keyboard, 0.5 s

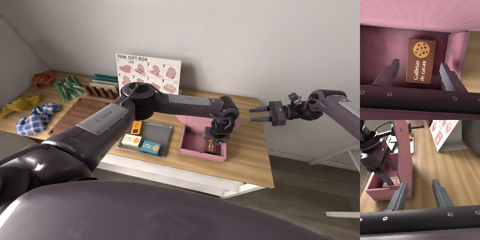R 351 508 382, -90 40 19, 21 0 98, 45. L 167 625 303, 4 99 17, 98 0 -21, 74. Base. Head 12 55. Camera 1554, 0 82 57, 100 0 0

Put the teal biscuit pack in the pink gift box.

L> a59 r37 w1 e15 z3
